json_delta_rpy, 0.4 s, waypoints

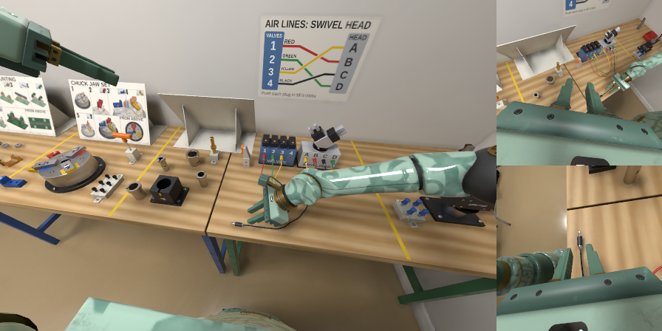R 383 37 950, -9 66 -74, 99 13 0, 26. L 429 325 1332, 58 -49 -65, -65 -76 -1, 26. Base. Camera 127 12 1436, 70 10 -71, 14 -99 0

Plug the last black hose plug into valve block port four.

{"right": {"position": {"x": -5.4, "y": 35.9, "z": -42.9}, "rotation": {"roll": -0.1, "pitch": 0.1, "yaw": -7.6}}, "left": {"position": {"x": 0.0, "y": -0.1, "z": 0.0}}, "base": {"forward": 0.0, "left": 0.1, "turn_left": 0.0}}
